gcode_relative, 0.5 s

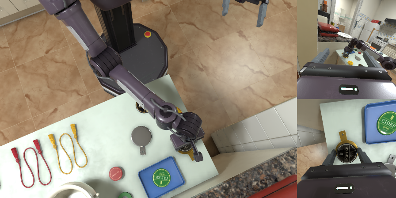R 660 -79 790, 22 -2 -98, -12 -99 0, 69. L 418 245 1058, 72 -69 -7, -67 -71 20, 110. Camera 640 -230 1713, -22 12 -97, 51 86 0

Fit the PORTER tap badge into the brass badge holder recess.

T1 G91 G1 X4.9 Y-0.5 Z-6.6 A-0.1 B0.1 C0.0 S65.0
